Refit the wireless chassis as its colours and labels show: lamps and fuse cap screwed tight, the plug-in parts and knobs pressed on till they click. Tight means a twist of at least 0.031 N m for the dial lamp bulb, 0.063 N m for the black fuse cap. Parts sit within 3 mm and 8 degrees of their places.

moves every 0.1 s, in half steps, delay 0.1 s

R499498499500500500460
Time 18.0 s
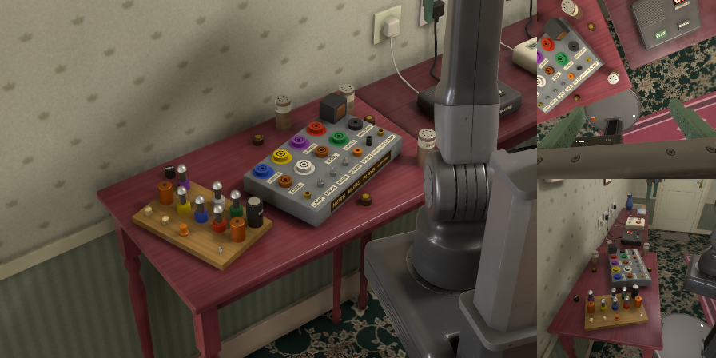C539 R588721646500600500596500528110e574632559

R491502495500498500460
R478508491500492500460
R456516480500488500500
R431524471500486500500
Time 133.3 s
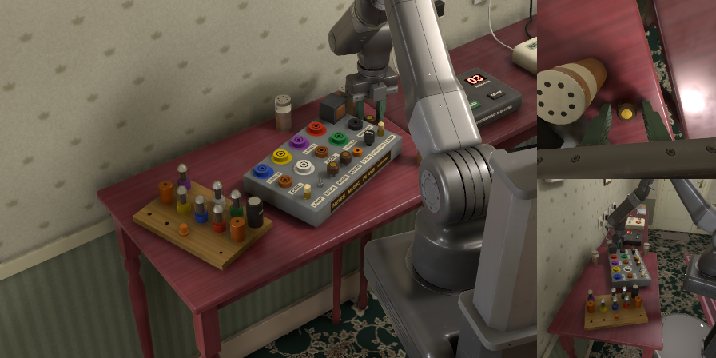C539 R551805674499600500594501533039e551673618

hold
hold
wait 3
R500482500
R500462500500502500500
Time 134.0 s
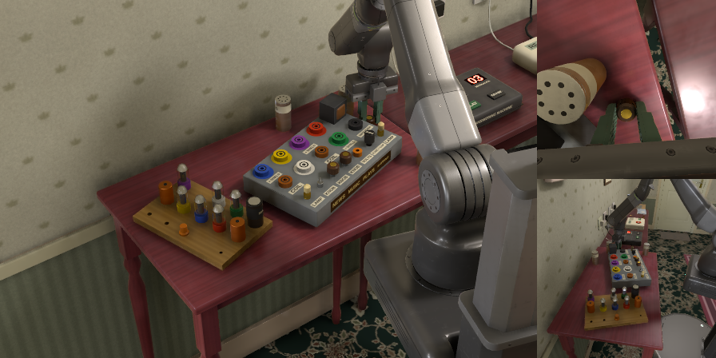C539 R551805674499600500594501533024e551672617

R500434494501504499500
R495410487500504500500
R488400472499504499500
R480406457499504499500
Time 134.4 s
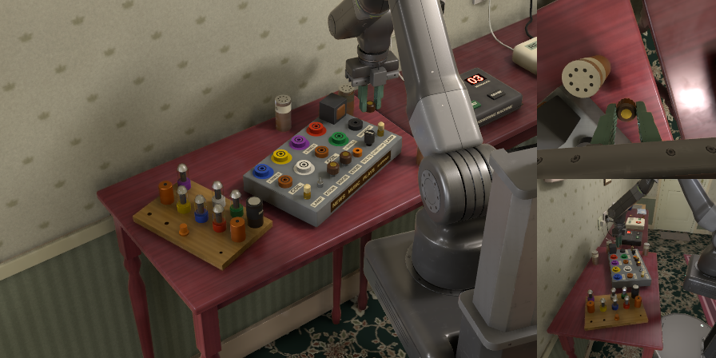C539 R550789673500600500595500530024e552661607

R470424436500504500500
R462444418500506500500
R459468406
R455486402499504501500
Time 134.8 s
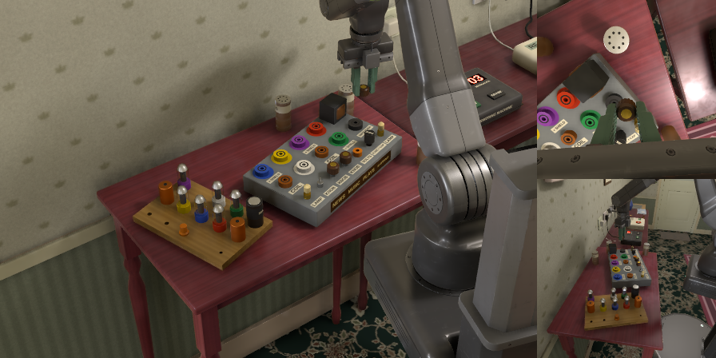C539 R543774658500600500596500527024e551648591

R453502401499504501500
R455512399499504501500
R455516399499506501500
R455518399
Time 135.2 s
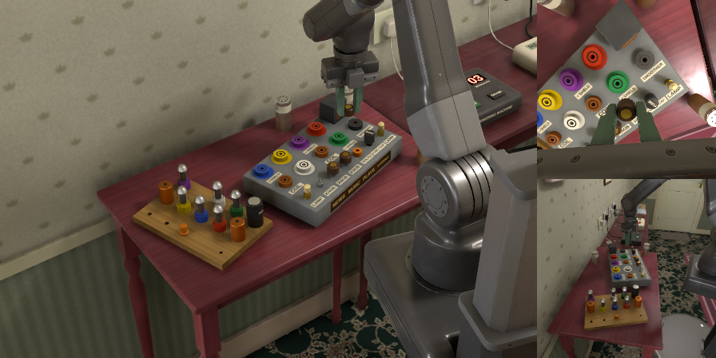C539 R533775636500600500597500524024e547643579

R456522401500504500500
R456524404500504500500
R459528409499504501500
R465532420499504501500
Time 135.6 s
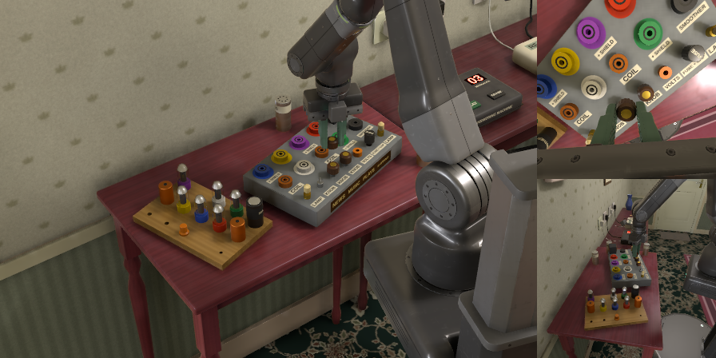C539 R523780614500600500598500520024e540641570

R477530448499504501500
R489524473499504501500
R495514490
R500504497500500500500
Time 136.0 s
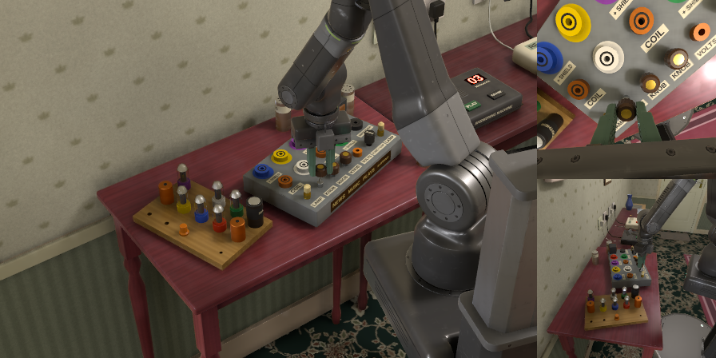C539 R519787604500600500598500517024e534643570

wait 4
R503500500
hold
hold
hold
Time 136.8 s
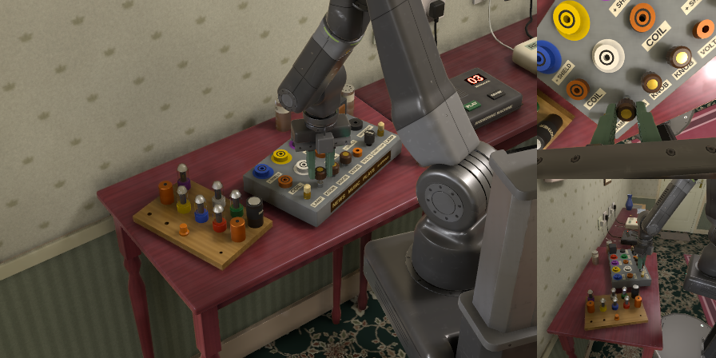C539 R519787604500600500598500518024e534644570

R503500500
R501504501
R501506501
R503508500
R501510499
R501510499
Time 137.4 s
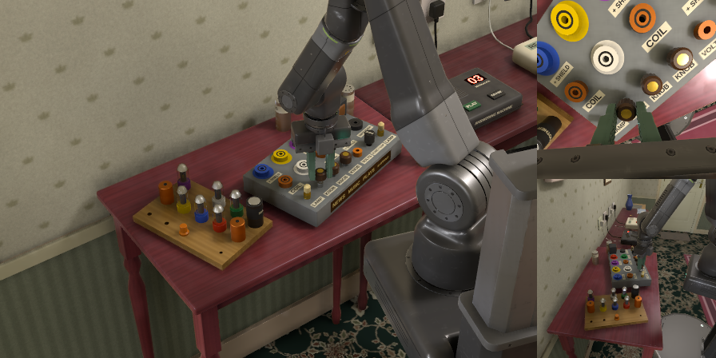C539 R519789605500600500598500518024e533645572

R503510500
R503510500
R500512500
R501514499
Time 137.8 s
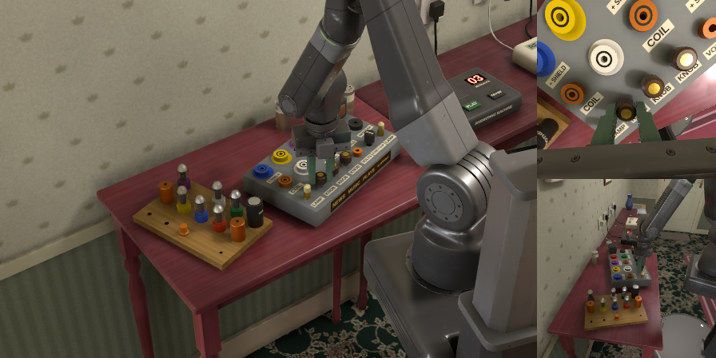C539 R519790605500600500598500518024e531646573

R501518499
R501522499
R503526500
R503530500
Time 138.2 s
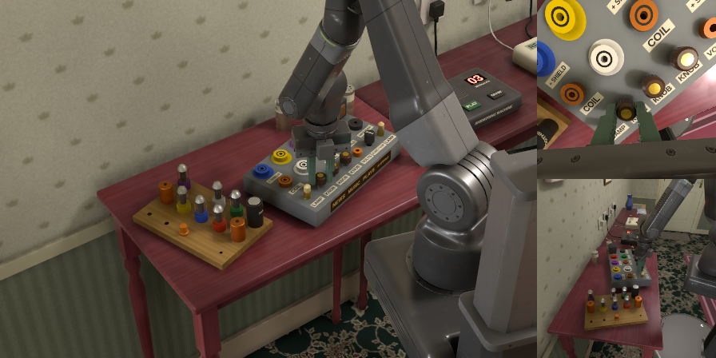C539 R519791604499600500598501518024e531646573

R500500503500500500500
R501500501
hold
hold
